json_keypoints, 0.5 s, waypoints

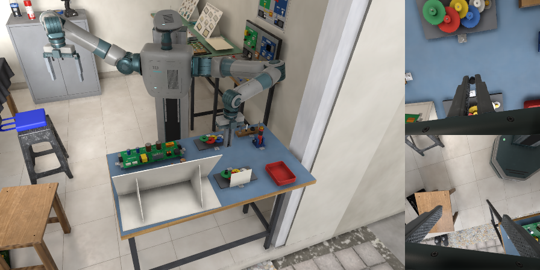R 405 -446 343, 0 0 -100, 0 100 0, 128. L 554 368 99, 1 1 -100, -40 92 0, 12. Base. Camera 1703 266 1013, -80 -2 -60, -5 100 3
{"right": {"points": [405.2, -446.0, 463.1, 404.9, -519.9, 343.0, 404.9, -371.9, 343.1]}, "left": {"points": [553.0, 366.4, 218.7, 547.8, 382.4, 98.8, 560.8, 352.6, 98.7]}, "base": [0.0, 0.0, 0.000]}

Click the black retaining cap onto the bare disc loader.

{"right": {"points": [404.9, -446.0, 463.3, 404.8, -519.9, 343.2, 404.8, -371.9, 343.4]}, "left": {"points": [455.4, 265.6, 213.7, 451.4, 274.9, 93.7, 459.5, 256.3, 93.7]}, "base": [0.1, 0.0, 0.000]}
